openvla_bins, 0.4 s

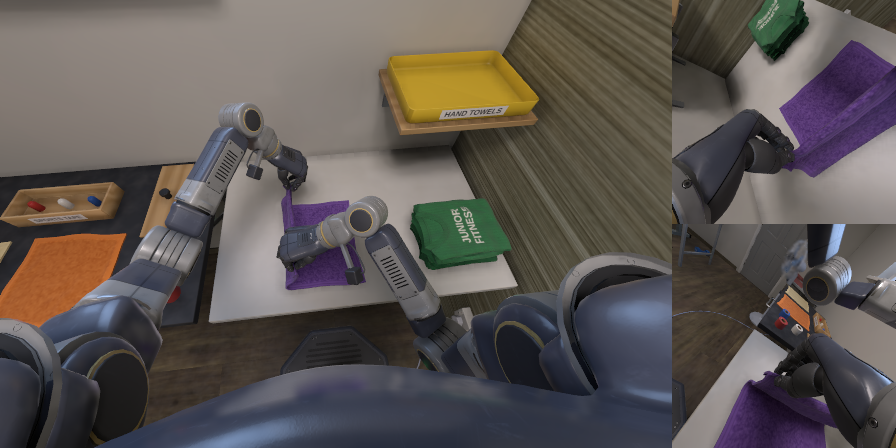R -100 99 579, -24 50 83, -97 -3 -26, 0, tips 15 39 125, 21 53 126, 1 52 126, -12 47 122, -28 49 109. L -131 -111 702, -23 42 88, -97 -1 -25, 0, tips 16 -40 125, 22 -54 127, 6 -50 125, -13 -47 122, -28 -49 109. Base. Head -6 60. Camera 1510, 0 -50 -87

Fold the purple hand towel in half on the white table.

159 132 144 127 120 133 0 128 128 128 128 128 128 128 128 128 128 128 128 128 128 128 159 133 145 131 119 134 0 128 128 128 128 128 128 128 128 128 128 128 128 128 128 128 128 128 128 128 128
